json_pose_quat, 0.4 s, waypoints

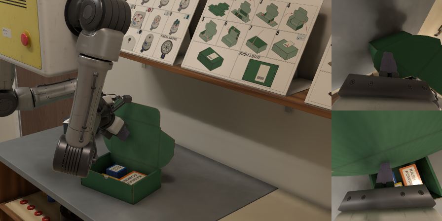R 298 31 164, 70 2 -71, 3 -100 0, 0. L 328 149 155, 2 -64 -77, 1 -77 64, 0. Base. Camera -735 -1294 855, 64 69 -34, 74 -68 1
{"right": {"position": [0.298, 0.031, 0.164], "rotation": [0.004, -0.924, -0.012, -0.381], "gripper": 0.000}, "left": {"position": [0.328, 0.149, 0.155], "rotation": [0.339, 0.941, 0.009, 0.006], "gripper": 0.000}, "base": [0.000, 0.000, 0.000]}

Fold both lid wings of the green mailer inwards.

{"left": {"position": [0.315, 0.139, 0.152], "rotation": [0.340, 0.941, 0.009, 0.005]}}
